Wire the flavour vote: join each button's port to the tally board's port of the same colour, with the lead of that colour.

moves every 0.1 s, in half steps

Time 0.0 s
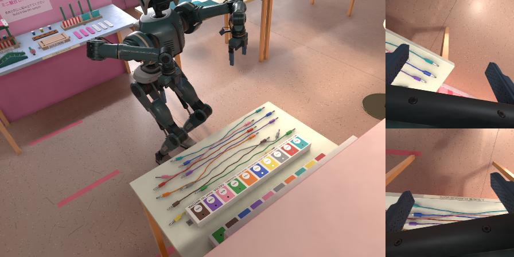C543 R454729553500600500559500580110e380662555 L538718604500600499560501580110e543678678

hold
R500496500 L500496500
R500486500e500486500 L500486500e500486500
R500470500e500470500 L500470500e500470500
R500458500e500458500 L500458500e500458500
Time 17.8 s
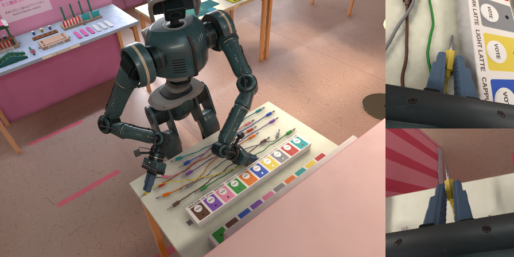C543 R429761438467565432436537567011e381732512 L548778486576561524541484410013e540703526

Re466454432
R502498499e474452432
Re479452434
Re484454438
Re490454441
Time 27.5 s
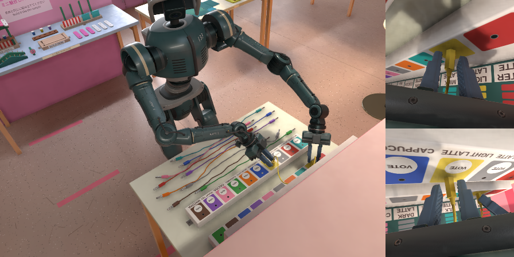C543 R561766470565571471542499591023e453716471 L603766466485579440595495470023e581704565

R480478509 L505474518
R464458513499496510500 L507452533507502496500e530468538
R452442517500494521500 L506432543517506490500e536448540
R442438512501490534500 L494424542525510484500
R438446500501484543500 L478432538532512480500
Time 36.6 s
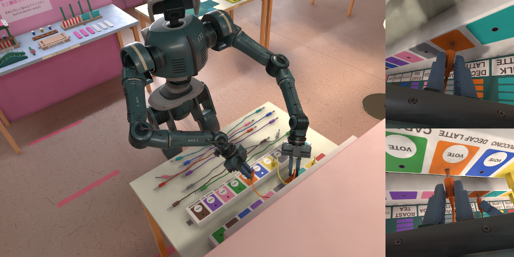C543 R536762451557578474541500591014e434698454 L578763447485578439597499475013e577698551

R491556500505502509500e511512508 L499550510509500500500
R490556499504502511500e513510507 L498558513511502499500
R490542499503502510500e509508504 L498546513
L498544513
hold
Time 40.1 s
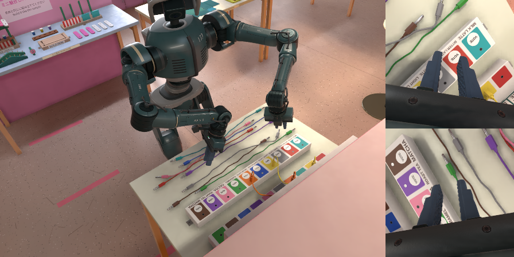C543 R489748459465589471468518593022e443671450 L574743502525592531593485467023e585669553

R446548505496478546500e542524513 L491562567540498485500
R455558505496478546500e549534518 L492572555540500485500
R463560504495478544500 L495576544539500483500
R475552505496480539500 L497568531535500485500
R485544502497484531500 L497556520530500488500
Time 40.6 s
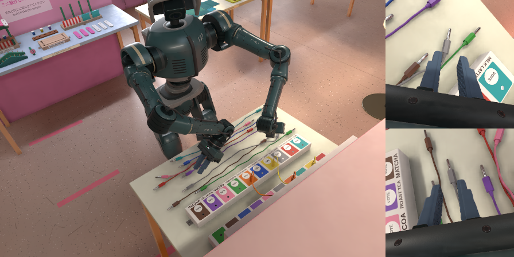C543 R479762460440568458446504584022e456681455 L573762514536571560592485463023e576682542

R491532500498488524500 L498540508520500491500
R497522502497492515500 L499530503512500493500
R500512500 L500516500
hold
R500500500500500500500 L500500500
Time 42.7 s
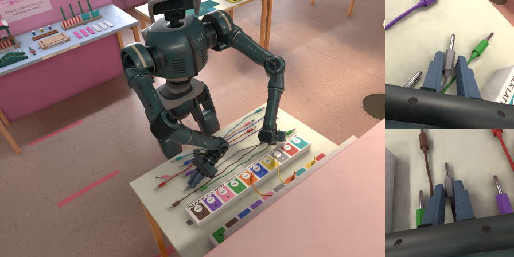C543 R471778454436561453441500581014e456692458 L578778523539565565591484462015e572694542

hold
L500500500
hold
hold
R507484501502506495500 L499484494496496500500
R514468501500512488500 L499468489489492501500
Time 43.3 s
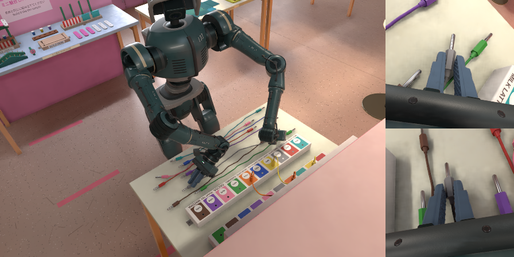C543 R472777454437562454442501581013e456691458 L578777522538566565591484463013e573693543

R523452496498520480500e486462483 L501452486481486504500
R527444492500528475500e479454479 L502444483477482504500
R541430487500532470500 L503432477471478502500
R553422484498534467500 L504424475469478501500
R567416481497536465500 L503418469466478501500
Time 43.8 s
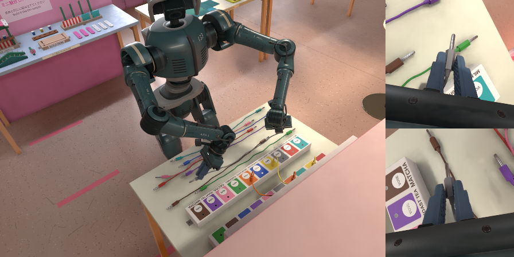C543 R483758451446578470470515594013e450679453 L579758516526582551597479485013e583680551

R578416479497534465500 L502418462466478501500
R591422479495532466500 L500422454468480500500e517452522
R601428480493530467500e530464508 L499428450468482500500e511456519
R610438480492530465500 L498438446467484498500e507466512
R619446479491528464500 L496448443466484496500
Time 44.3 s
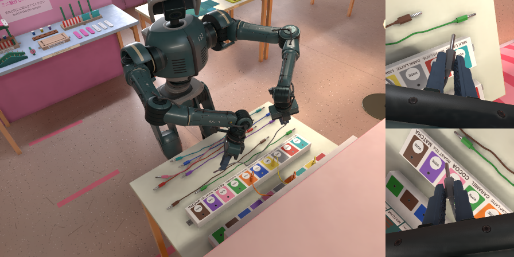C543 R510739445465591479505524597013e455669454 L579739503520594527597477509013e587668558

R624460479490526462500 L494462439464486497500
R628472479489526460500 L493472438461488496500
R632482479491524459500 L492482436460492495500
R633490480490520457500e567504545 L490488437460494495500
R630494482489518456500 L489492440457498497500
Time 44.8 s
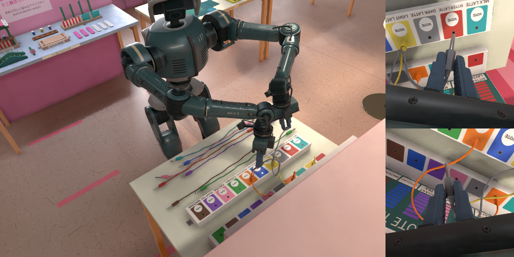C543 R544732440496597476535524591013e471670463 L576733486523597494594479526013e588666559

R622496485488516454500 L489496444455500498500
R603510488489514451500 L490510453455504498500
R581526489489510451500 L492526465453506499500
R551550490491508450500 L495548482452510500500e517538550
R525570495493506451500e446544461 L496566497453512501500
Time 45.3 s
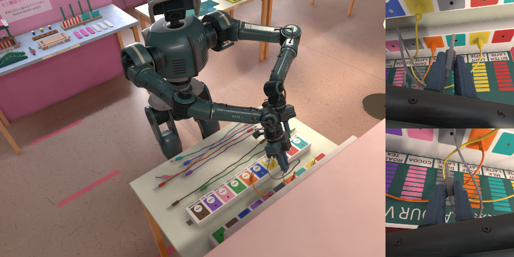C543 R566739437534588467554511584013e476676468 L575740477523585453596490528013e591672568

R503584498497502458500e441548464 L497578506461512504500
R492584502498500467500 L499578510470510503500
R492570502499500482500 L500566509482506501500
R497546502501500493500 L500544504
R498522501 L501522502
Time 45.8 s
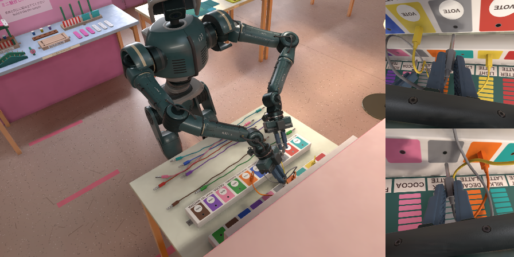C543 R565756438551579466556501583013e467687463 L574756479518575436597497523013e592685577

hold
hold
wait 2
R498506501 L503502498
R497512504 L505506497
R497516504 L503512498
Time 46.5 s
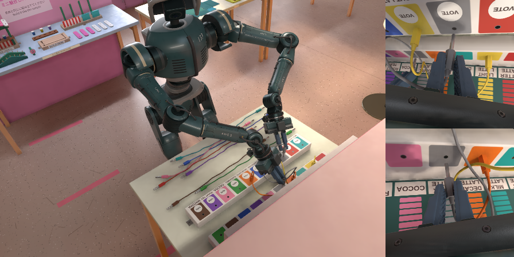C543 R565757438550579466556501583013e467688463 L575757478518575437597496523013e592686577

R498516501 L500514500
R500516500 L500516500
R500516500 L500516500
hold
L500504500
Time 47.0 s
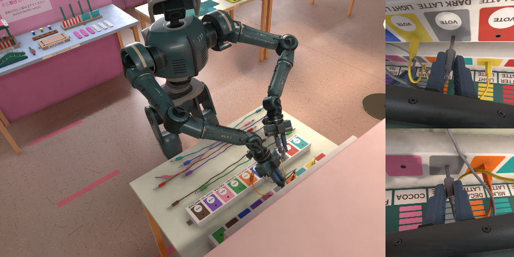C543 R565761438551579466555501583013e467691464 L575760478518575436597497523013e591688577

hold
hold
R500512500 L500512500
R498524501 L501522502501500502500
R497532499501500502500 L502530503
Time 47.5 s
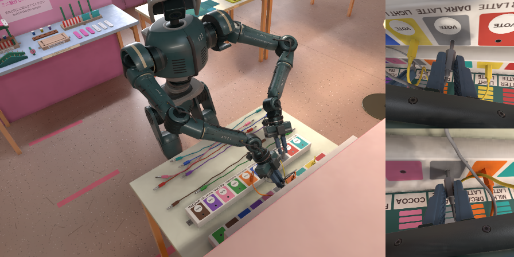C543 R565763438551579466555501583013e468692465 L575762478518575436597497524013e591689576

R496536500502502503500 L501538506504498500500
R494538501503502505500 L500544509507498501500
R491546500 L501552511511498503500
R489540501504500507500 L501554513
R488544502505502509500 L501546513512498500500
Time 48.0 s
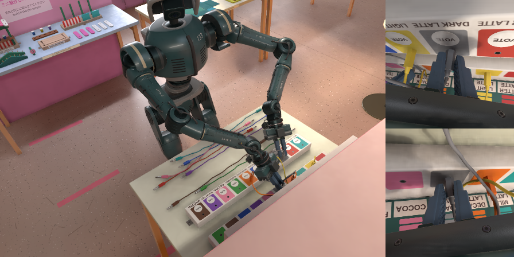C543 R565767438552578465556500583013e468695467 L575766478518574436597498525013e590692576

L501544513
R488544502506502510500
hold
hold
R496522500504500507500e505496502 L498520505507500501500
R499502498502500503500 L499500498504502500500
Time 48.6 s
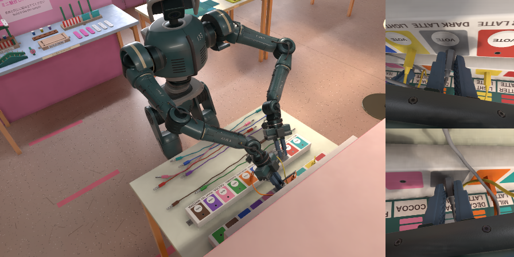C543 R565767438552578465556501583013e469694467 L575767478518574436597497525013e590693576

R501498497 L498496497502502499500
Le501490493
hold
hold
R502498499500500500510 L499496498500502500510
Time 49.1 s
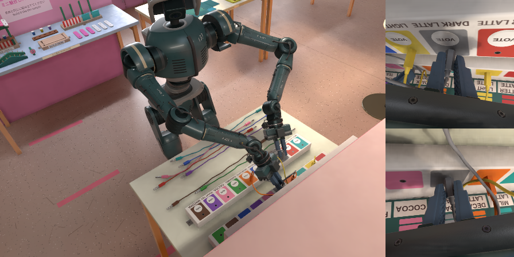C543 R565767438551579465556501583013e469693466 L575766478518575436597497524013e590691576

R502498499500500500509 L498496497500502500509
hold
hold
R497498504 L500500504
R489484509 L497486515502500499500
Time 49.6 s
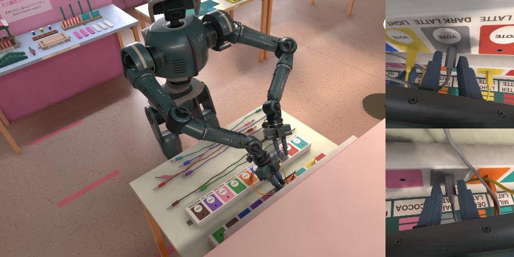C543 R565766438551579465556501583022e468693466 L575766478517575436597497523022e590691576

R479466512499498503500 L494470526503502498500
R470444519498492513500 L493452536511506496500
R465430524498488522500 L491440542521512493500
R463430523497482531500 L493444541530516488500
R463438520497478540500e507436492 L498454538538520486500
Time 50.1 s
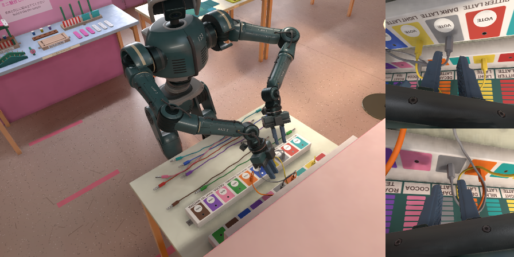C543 R557752443542585468548510587022e462682459 L573753487517582446598489515022e593680580

R461446520498476542500e510440497 L502466533542522486500
R456452520498476542500 L507472533542522486500
R446462523497476543500 L511476540542522486500
R439470527497476543500 L512480546541522487500
R431480529497478543500 L513488552540522485500
